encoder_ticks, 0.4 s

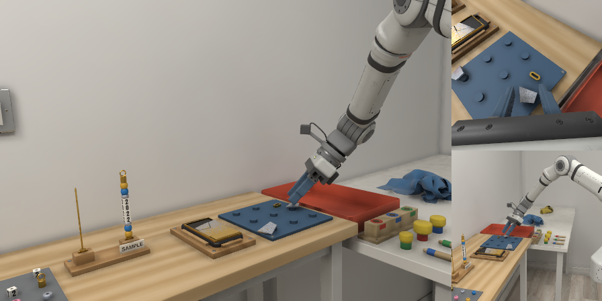R joints 10 58 77 -124 -52 -118, 751 25 43, 24 62 -75, 93 -36 0, 42. Torso joints 544. Camera -109 401 320, 96 -23 -17, -24 -97 -5
2163,2710,2920,636,1453,707,42,544

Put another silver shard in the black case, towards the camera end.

2160,2724,2911,640,1455,700,42,544
